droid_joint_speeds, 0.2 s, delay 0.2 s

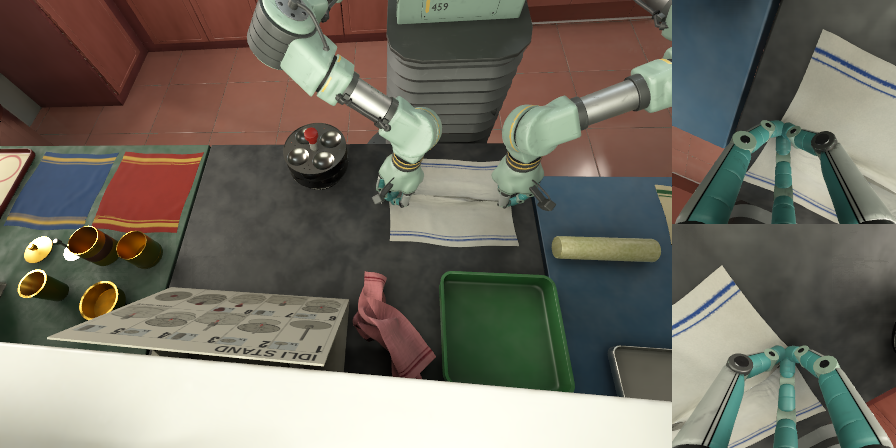R joints 105 20 -128 105 -106 75 31, 464 -133 16, 0 -14 -99, -89 -45 7, 0, tips 0 -7 147, 6 6 148, -3 7 145. L joints 96 25 -114 105 -119 90 19, 466 128 17, 1 14 -99, 82 -56 -7, 0, tips 0 4 147, 7 -4 149, -9 -6 148. Torso joints 256. Base. Camera 894 -147 751, -43 -14 -89, -9 99 -12

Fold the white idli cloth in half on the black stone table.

[0.22, 0.09, 0.15, 0.02, 0.21, 0.10, -0.29, 0.85, 0.000, -0.014, 0.010, 0.014, 0.007, 0.015, -0.016, 0.009, 0.016, 0.18, 0.08, 0.19, 0.01, 0.22, 0.11, 0.00, 0.79, 0.000, 0.000, 0.000, 0.000, 0.000, 0.000, 0.000, 0.000, 0.000, 0.001, 0.000, 0.000, 0.00]
